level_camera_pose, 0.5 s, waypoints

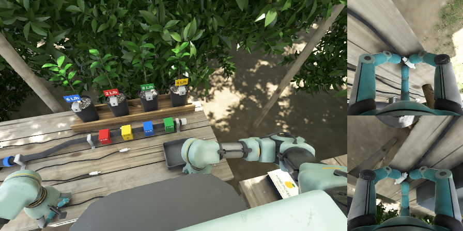R 112 682 225, 17 98 3, -34 3 94, 22, tips 0 -19 132, 17 9 132, -17 10 132. L -444 682 102, -17 99 -4, 8 -3 -100, 22, tips 0 18 132, 17 -9 132, -16 -10 132. Base. Camera 684, 0 78 63, 100 0 0
R528671306517598503466503594022t500500500i500500500m500500500 L389670275483599496508497400022t500500500i500500500m500500500 B500500500

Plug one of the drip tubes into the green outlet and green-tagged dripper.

R528671306517598503466503594013t500502500i494497501m502499500 L389671275483598496508497400007t500494498i492504497m508505497
